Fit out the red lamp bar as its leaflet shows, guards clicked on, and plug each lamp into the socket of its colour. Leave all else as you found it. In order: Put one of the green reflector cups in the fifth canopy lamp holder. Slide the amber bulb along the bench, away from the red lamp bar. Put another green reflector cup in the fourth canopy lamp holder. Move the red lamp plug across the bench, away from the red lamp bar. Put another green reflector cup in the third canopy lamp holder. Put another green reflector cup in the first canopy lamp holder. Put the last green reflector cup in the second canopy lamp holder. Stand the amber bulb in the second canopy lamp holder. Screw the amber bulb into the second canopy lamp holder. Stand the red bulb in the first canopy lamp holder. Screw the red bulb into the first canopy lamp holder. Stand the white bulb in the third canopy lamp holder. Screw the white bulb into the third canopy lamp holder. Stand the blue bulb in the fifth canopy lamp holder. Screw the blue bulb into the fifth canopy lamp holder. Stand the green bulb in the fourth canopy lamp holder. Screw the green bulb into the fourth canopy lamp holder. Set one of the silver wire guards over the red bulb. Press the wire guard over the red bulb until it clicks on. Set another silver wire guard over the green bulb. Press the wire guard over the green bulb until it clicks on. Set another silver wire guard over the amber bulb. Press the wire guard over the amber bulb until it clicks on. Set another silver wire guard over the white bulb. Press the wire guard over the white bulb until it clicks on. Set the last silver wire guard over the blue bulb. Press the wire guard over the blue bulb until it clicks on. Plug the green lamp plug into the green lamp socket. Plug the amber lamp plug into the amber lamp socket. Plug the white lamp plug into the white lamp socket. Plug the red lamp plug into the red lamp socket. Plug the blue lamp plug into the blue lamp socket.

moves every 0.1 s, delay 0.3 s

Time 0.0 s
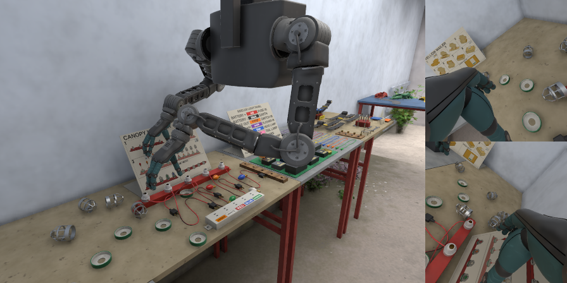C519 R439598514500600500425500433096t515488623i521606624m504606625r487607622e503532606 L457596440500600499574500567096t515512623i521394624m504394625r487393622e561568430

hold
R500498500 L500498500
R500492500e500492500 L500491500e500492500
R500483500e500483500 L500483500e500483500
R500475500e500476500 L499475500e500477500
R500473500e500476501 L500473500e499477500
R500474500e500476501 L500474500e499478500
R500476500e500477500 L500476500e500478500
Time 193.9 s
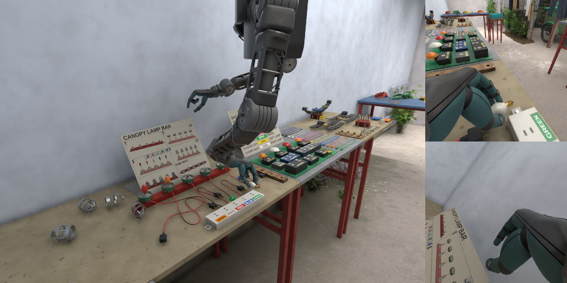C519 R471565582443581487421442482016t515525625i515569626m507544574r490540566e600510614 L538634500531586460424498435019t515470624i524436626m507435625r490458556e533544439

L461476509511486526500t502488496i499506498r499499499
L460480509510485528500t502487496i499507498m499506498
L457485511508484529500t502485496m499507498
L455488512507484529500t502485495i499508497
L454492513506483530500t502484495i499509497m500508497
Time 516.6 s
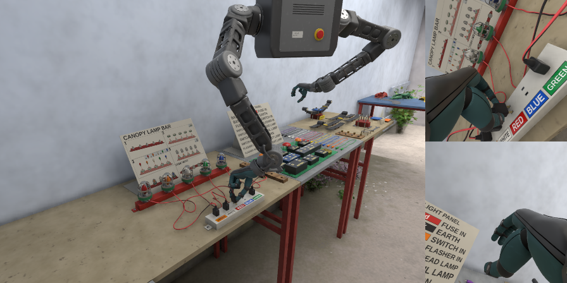C519 R630565646473582551462442572042t515518624i524575626m506575625r490540566e723482599 L518631467465588469565500424008t514468623i515436625m507455563r490457556e507510477

L501501499509500489500
L502501501505500494500
hold
hold
hold
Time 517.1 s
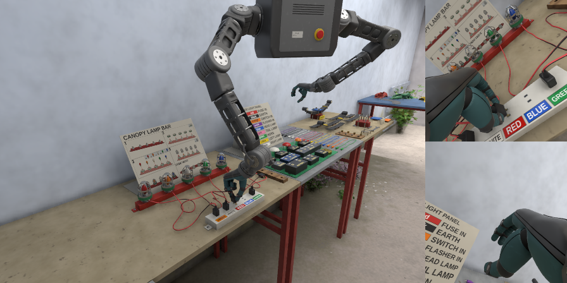C519 R630565646473582551462442572042t515518624i524575626m506575625r490540566e723482599 L517631467493600495565501424008t513468623i516436625m507455563r490457556e499507478

hold
hold
hold
hold
hold
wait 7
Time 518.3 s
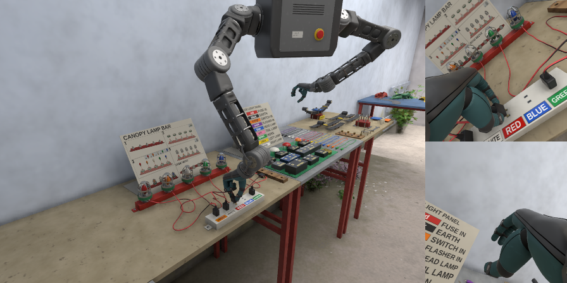C519 R630565646473582551462442572042t515518624i524575626m506575625r490540566e723482599 L517631467495600497565501424008t514468623i516436625m507455563r490457556e499507478

hold
hold
hold
hold
hold
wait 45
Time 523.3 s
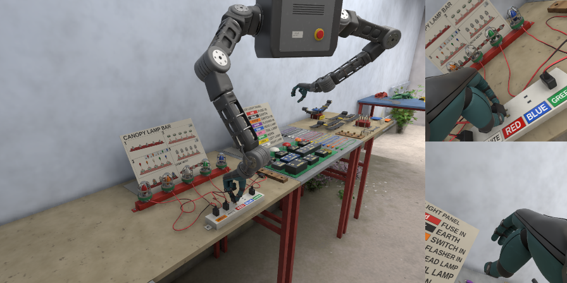C519 R630565647473582551462442572042t515518624i524575626m506575625r490540566e723482599 L517631467495600497565501424008t514468623i516436625m507455563r490457556e499508478

hold
hold
hold
hold
hold
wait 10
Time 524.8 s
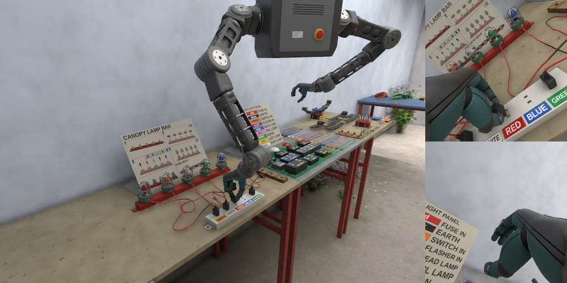C519 R630565647473582551462442572042t515518624i524575626m506575625r490540566e723482599 L517631467495600497565501424008t514468623i516436625m507455563r490457556e499508478

hold
hold
hold
hold
hold
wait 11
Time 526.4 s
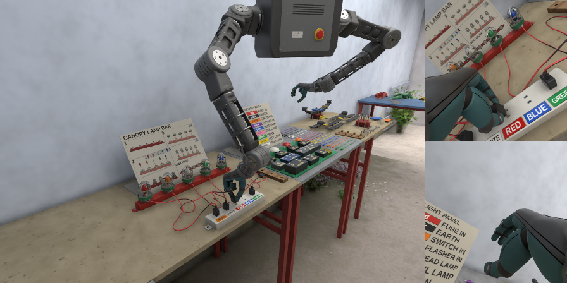C519 R630565647473582551462442572042t515518624i524575626m506575625r490540566e723482599 L517631467495600497565501424008t514468623i516436625m507455563r490457556e499508478

hold
hold
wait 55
L506501502498501504500
L508501503496501508500
L510502504494500510500
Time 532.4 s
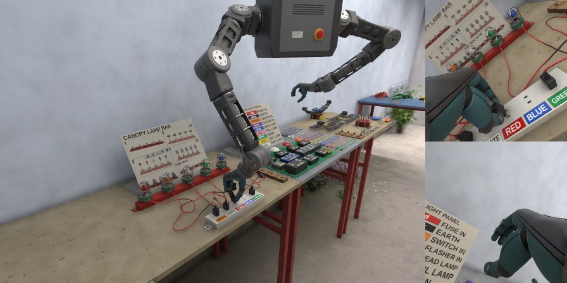C519 R630565647473582551462442572042t515518624i524575626m506575625r490540566e723482599 L517631467495600497565501424008t514468623i516436625m507455563r490457556e499508478

L508502504494500510500e511506499
L507502503
hold
hold
hold
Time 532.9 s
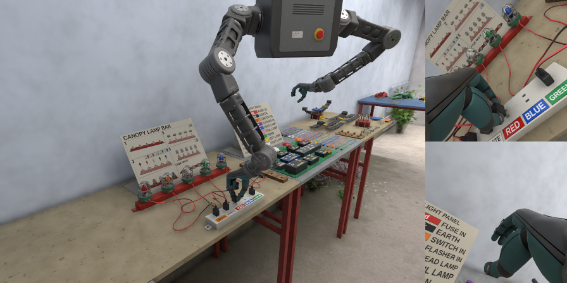C519 R630565647473582551462442572042t515518624i524575626m506575625r490540566e723482599 L519631468481598489565504424008t514468623i516436625m507455563r490457556e503509477

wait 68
Lt506466485i507536483
Lt506465483i507538481
L503503501t506464483
L503504501t506465484
L503507501t506466484i507537482
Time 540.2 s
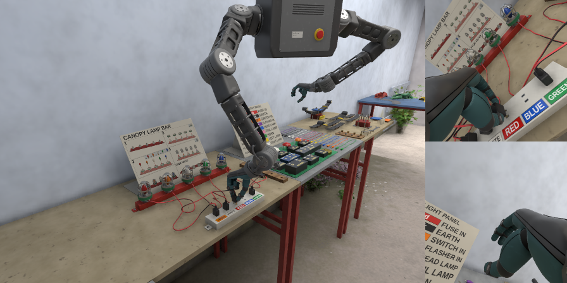C519 R630565647473582551462442572042t515518624i524575626m506575625r490540566e723482599 L519631468480597489565505424007t513468623i515436625m507455563r490457556e504509477

L503510501
L503512501t506468485i507536483
L503511501t506468486i507535484
L503512502
L503512502
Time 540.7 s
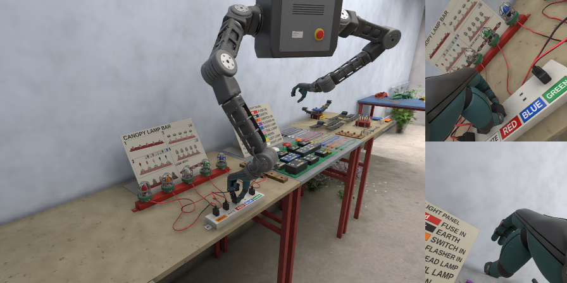C519 R630565646473582551462442572042t515518624i524575626m506575625r490540566e723482599 L519633468480597489565505424007t513467623i515435625m507455563r490457556e505511478

R501499501 Lt505469487
Li507534485
hold
Lt506470487
Lt506469487
Lt505473489i506531487m500500501r500501501
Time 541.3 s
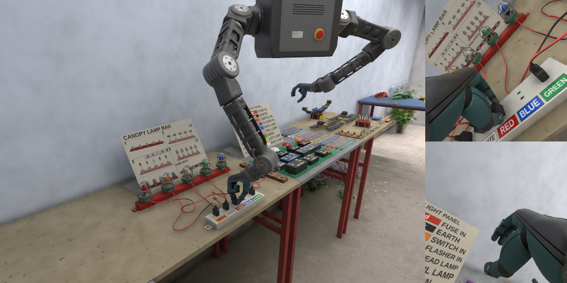C519 R630565647473582551462442572042t515518624i524575626m506575625r490540566e723482599 L519635468480597489565505424007t513467623i515435625m507455563r490457556e507512478

Lt503489496i503515495m500500502r500502504
Lt502508500i500496499m500501506r500501505
Lt502515501i500489500m500501510r500503507
Lt502517501i500488500m500501510r500502508
Lt501512501m499500509r500501507
Lt501509501i500497500m499499508r500500505
Lr500500503
Li500501500m500498507r500500502
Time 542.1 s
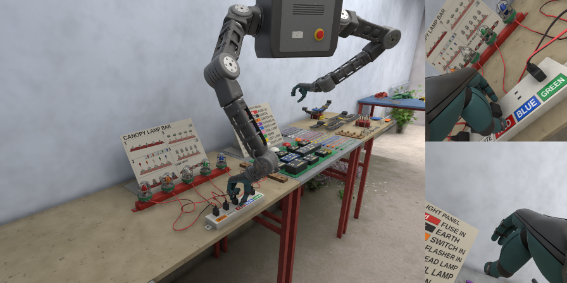C519 R630565647473582551462442572042t515518624i524575626m506575625r490540566e723482599 L520636468481598489565504424024t514480624i515424625m507457571r490460565e507513479

L498501502t500498500
L498497502t500497500r500499500
L497493502t500497500m499498505r500499499
L497487501r500500498
L496481500m500499502r500500498
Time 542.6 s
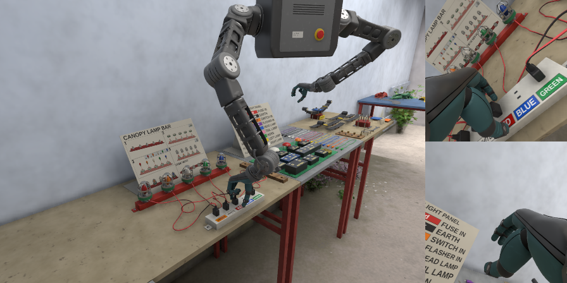C519 R630565647473582551462442572042t515518624i524575626m506575625r490540566e723482599 L520635468481598489565504424030t515485625i515423625m506457575r490460569e507512478

L498476500m500499502e482485497
L499475501m500500499r500500499e479487501
L499474504500502500500m500500497e475489505
L497474508501505499500e471490509
L494474515502508497500e465490514
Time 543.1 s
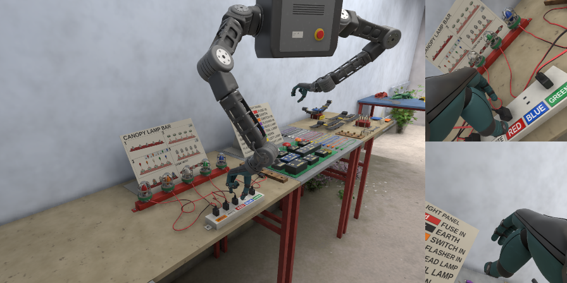C519 R630565647473582551462442572042t515518624i524575626m506575625r490540566e723482599 L520627468481598489565504424029t515483625i515423625m506455579r490459567e501507477

L491475521503510495500m500501498e461489519
L490477524504512494500e463487519
L490481524504512494500
L492486521503511495500
L494490515502508496500
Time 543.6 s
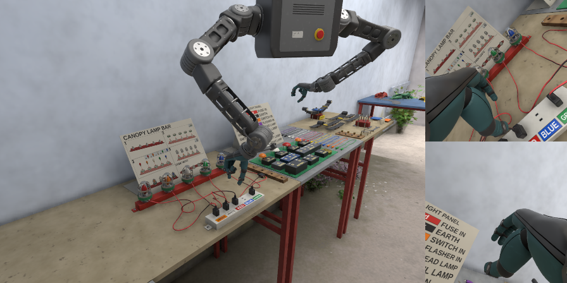C519 R630565647473582551462442572042t515518624i524575626m506575625r490540566e723482599 L517614475484599494556504417029t515483625i515423625m506456575r490460567e486501482

L497495509
hold
L500500501500500499500
hold
hold
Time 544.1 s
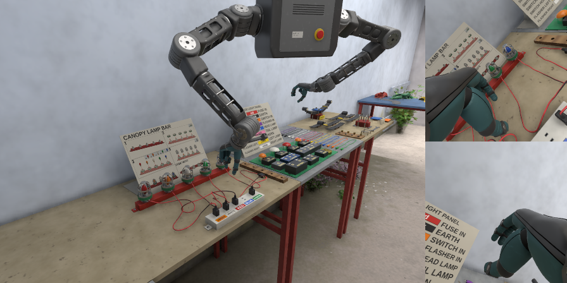C519 R630565647473582551462442572042t515518624i524575626m506575625r490540566e723482599 L514608484490600499544504410028t515483625i515423625m506456575r490460567e474496488

hold
B503491500
B510477500
L503501501 B518462500
B522454500
B521454500
